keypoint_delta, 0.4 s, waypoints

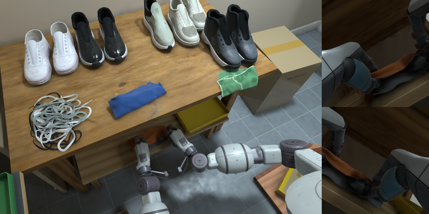R 51 1093 567, -45 60 66, -34 -80 50, 0, tips 21 43 153, 30 62 155, 6 62 154. L -97 1095 508, -24 60 76, 18 80 -57, 0, tips 22 -48 152, 30 -66 154, 6 -65 154. Base. Camera 1495, 1 83 56, 100 -1 0

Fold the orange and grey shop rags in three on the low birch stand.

R500506494506512491501506497t502519494i499488495m500496497 L500504496502509491501511493t501485495i499511496m501504498 B501501500
